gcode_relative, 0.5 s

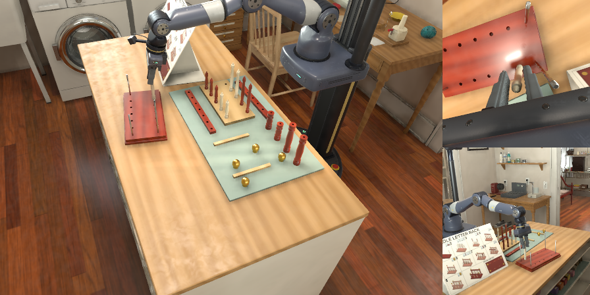R 791 -19 121, 23 -5 -97, -21 -98 0, 25. Base. Camera 1029 1100 891, -31 -63 -71, -91 41 4

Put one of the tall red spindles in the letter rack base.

G91 G1 X-1.9 Y0.1 Z50.8
